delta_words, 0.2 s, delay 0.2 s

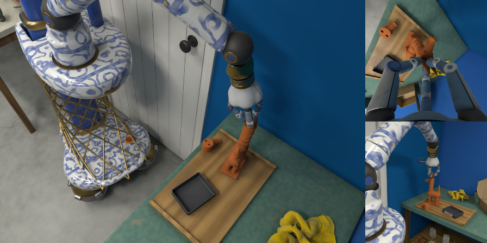R 217 650 491, 32 95 -8, 81 -31 -50, 9, tips 0 -18 146, 8 4 147, -9 5 146. Camera 883, 3 80 59, 100 -4 0

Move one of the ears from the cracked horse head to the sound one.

R up 6 close 9t500505498i494497497m505498498
